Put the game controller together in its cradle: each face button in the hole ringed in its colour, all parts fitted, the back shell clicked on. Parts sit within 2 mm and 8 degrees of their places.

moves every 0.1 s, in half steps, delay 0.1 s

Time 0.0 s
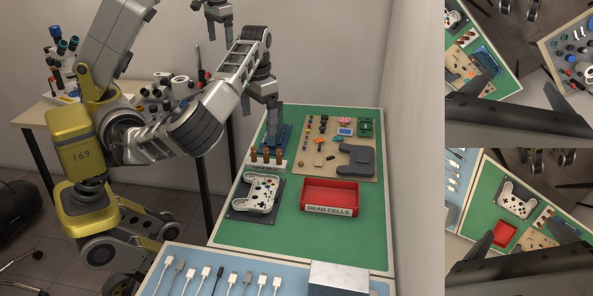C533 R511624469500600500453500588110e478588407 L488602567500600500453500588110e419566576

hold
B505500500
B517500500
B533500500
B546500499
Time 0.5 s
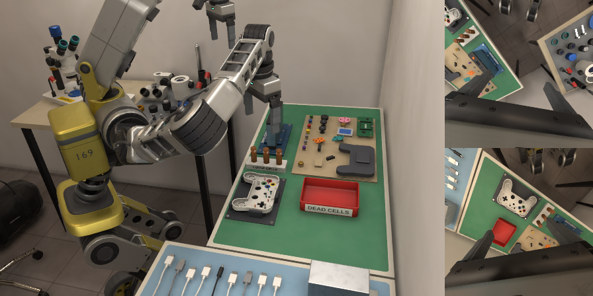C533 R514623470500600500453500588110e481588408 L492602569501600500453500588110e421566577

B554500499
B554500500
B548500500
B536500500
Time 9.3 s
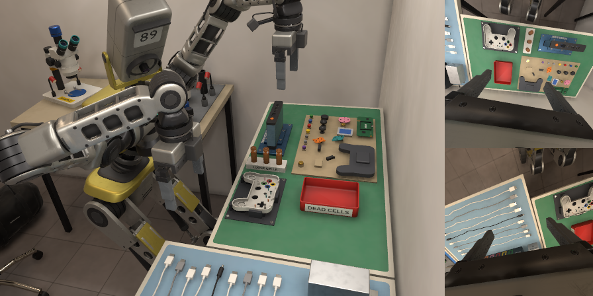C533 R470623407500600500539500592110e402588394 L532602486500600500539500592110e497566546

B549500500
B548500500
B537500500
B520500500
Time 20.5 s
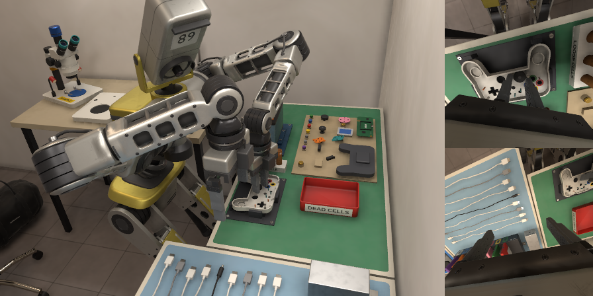C533 R493624398500600500539500592110e424588385 L510676469500600500568500573027e541597529

L500478500
L501462502
L510448514500498500500e496472528
L526438532500492500500e500468554
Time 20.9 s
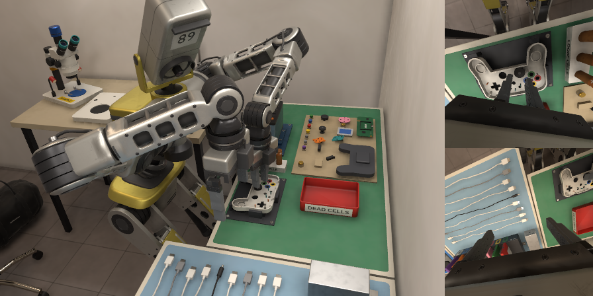C533 R493624398500600500539500592110e424588385 L510670469500600500568500573027e540595531

L545440557500486500507e504474582
L562452579500482500500e508486606
L572466593500478500500e505498618
L578478597502476501500e498508618
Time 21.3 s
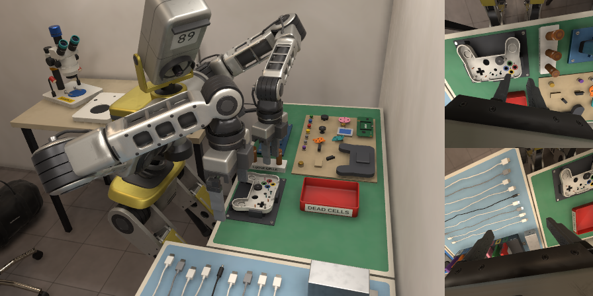C533 R493624398500600500539500592110e424588385 L521659482500600499560500580034e541590547

L579488599502476501500e492518616
L579496601500478500500e485526614
L579504601500476500500e478530607
L579508601502476499500e475534596
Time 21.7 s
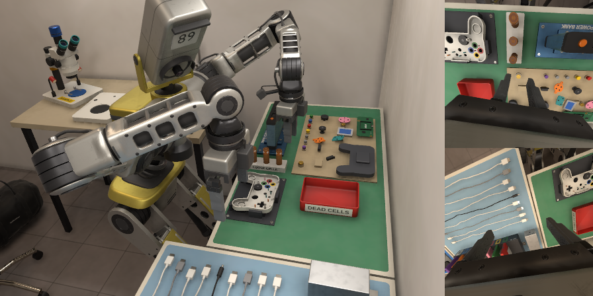C533 R493624398500600500539500592110e424588385 L538657503500600499545501589034e540593573

L581512599502476499500e471536584
L581518599502476499500
L581524599502476499500
L578530597502478499500
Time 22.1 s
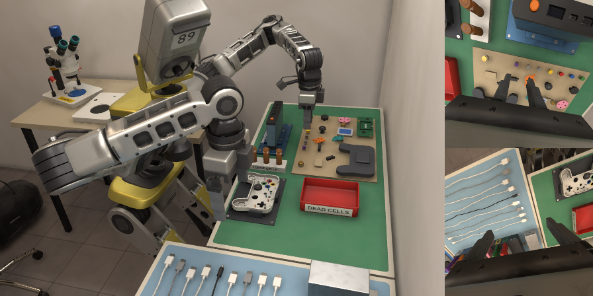C533 R493624398500600500539500592110e424588385 L555660525499600499528501596034e534601592

L571534587501480498500
L556538573501482498500
L541536550502488499500e490514516
L523534528502494499500
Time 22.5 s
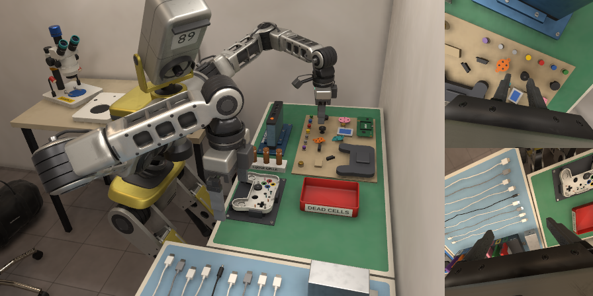C533 R493624398500600500539500592110e424588385 L569668543499600500514501599034e528610602

L512526513
L504520505500498500500
L502510499
hold
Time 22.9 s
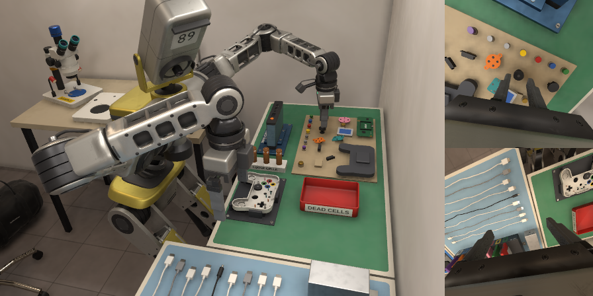C533 R493624398500600500539500592110e424588385 L570672545499600500512500599034e528611603

hold
L500500500
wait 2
L500506500
L498510501
L498514501
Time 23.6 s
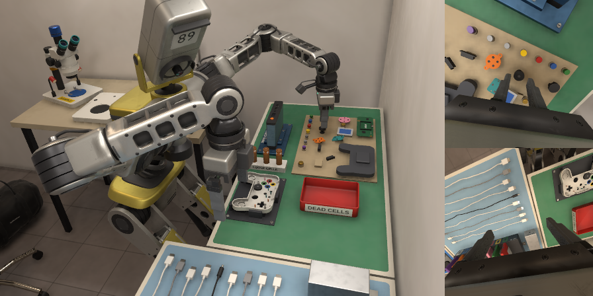C533 R493624398500600500539500592110e424588385 L571673544500600500512500599034e528611602

L499514498
L499514498
L500512500
hold
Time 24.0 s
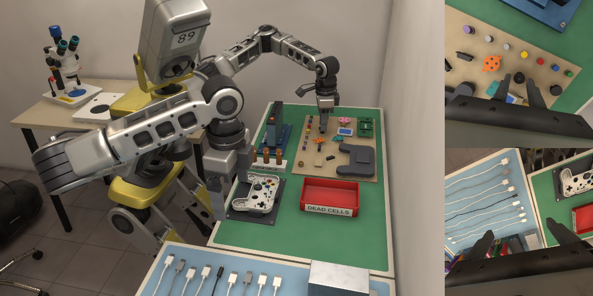C533 R493624398500600500539500592110e424588385 L570676544500600500512500599034e528612602

hold
L500500500500500500490
hold
hold
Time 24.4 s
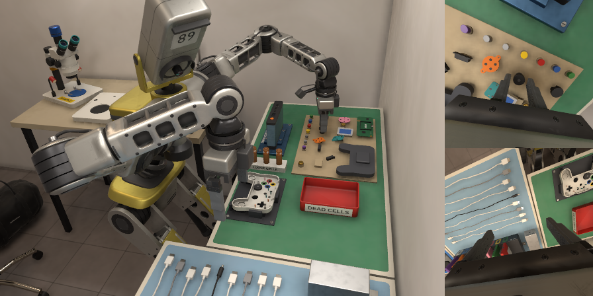C533 R493624398500600500539500592110e424588385 L570677544499600500512500599024e529612602

hold
L500500500500500500496
hold
hold
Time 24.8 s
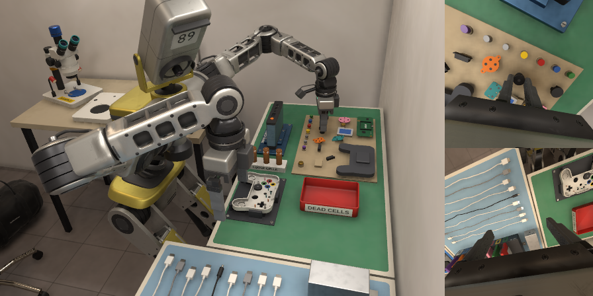C533 R493624398500600500539500592110e424588385 L570677544499600500512500599023e529612602

hold
L500488500
L499470498
L496448493
L486432483
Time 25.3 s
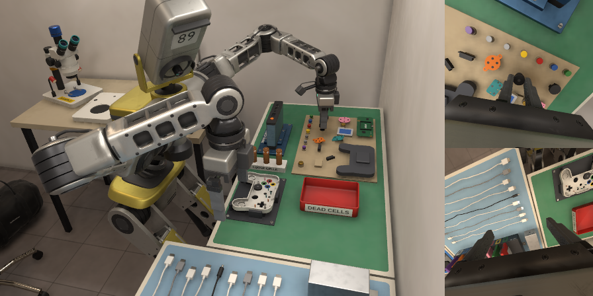C533 R493624398500600500539500592110e424588385 L570672544500600500512500599023e528612603

L465428454500502500500e505466484
L444432427500504500500e515454466
L432446408502506499500
L426464401500504500500
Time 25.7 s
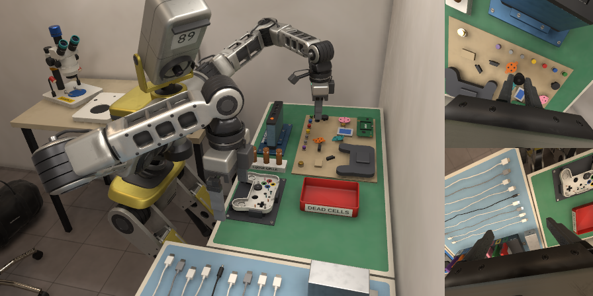C533 R493624398500600500539500592110e424588385 L562658533500600500514500599023e529605599

L423478398498504501500
L422486396498504501500e527456425
L422492394498506501500e525454411
L422498394e523458403
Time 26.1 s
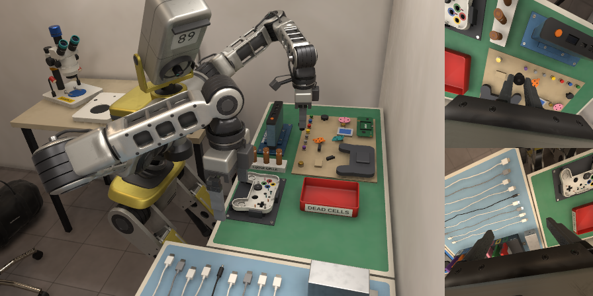C533 R493624398500600500539500592110e424588385 L545653511501600500518500598023e535596585

L420504395499504502500e520466394
L420508395499506502500e513472387
L422512394498506501500e505478381
L423518394498504501500e498486377
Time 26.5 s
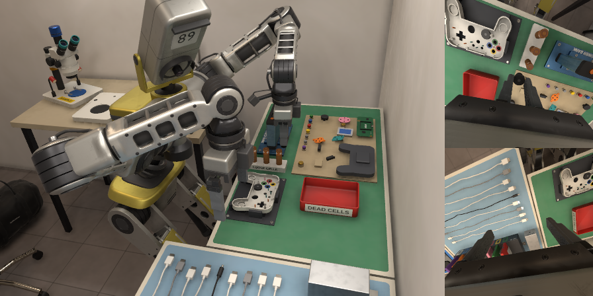C533 R493624398500600500539500592110e424588385 L528654489500600501522499598023e539588562

L424526396498504501500e489494376
L425530400498504501500e482502380
L436534415498504501500e481510397
L452536433e484516419
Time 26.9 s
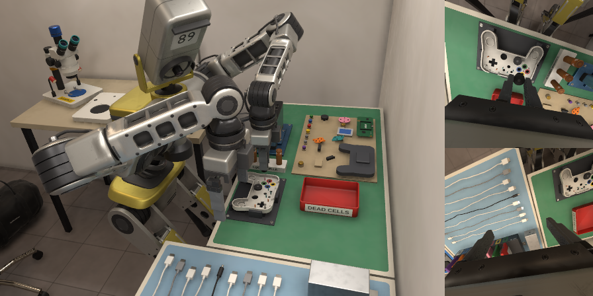C533 R492624398500600500539500592110e424588385 L510660467500600501525499597023e536587531

L472536456498502501500e490516447
L484534476
L495524489
L499514496
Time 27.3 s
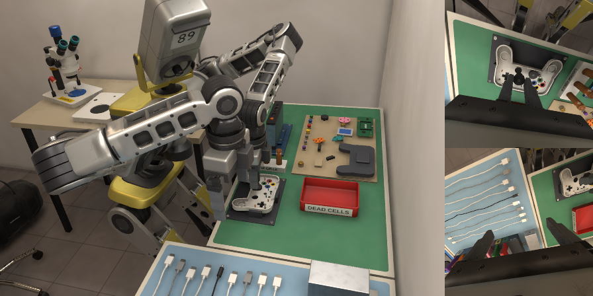C533 R493624398500600500539500592110e424588385 L506667461500600501526499597023e534589523

L500506500
hold
hold
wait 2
L500508500
